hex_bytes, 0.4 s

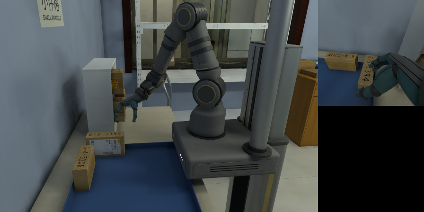R -134 373 856, -6 76 -65, -99 5 14, 58, tips 13 4 105, 18 75 105, 3 75 105. Base. Camera 527, 0 34 94, 100 -1 0

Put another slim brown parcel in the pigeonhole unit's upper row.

A83B08AA99357BD5FC468800800800800800800800800800800800800
